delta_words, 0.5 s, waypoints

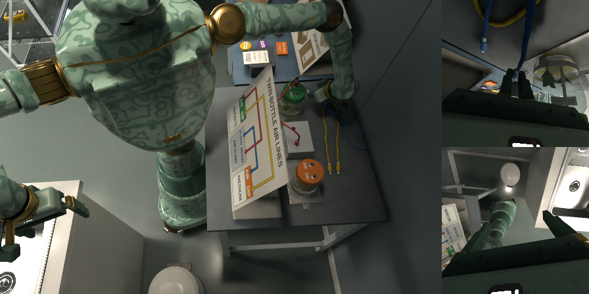R -391 638 155, 0 100 0, -93 0 -36, 110. L 342 1030 786, -32 80 50, -83 2 -55, 14. Base. Camera 1959, -4 89 46, 100 5 0

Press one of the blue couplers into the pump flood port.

R right 0 L right 21 up 64 near 8 cw 32 tipright 4 close 14 B500500500
